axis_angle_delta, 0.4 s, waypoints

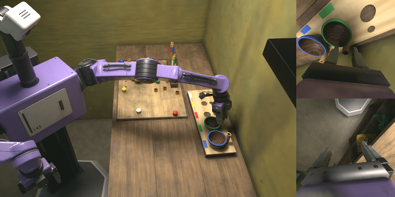R 355 -161 182, 0 0 -100, 0 100 0, 94. L 559 641 89, 26 5 -97, -20 98 0, 42. Base. Camera 930 -194 1058, -52 49 -70, 68 73 0

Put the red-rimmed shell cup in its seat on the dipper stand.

left position: -0.1 0.0 1.2; rotation: -0.20 0.57 -0.80 0.1; gripper: 4.2
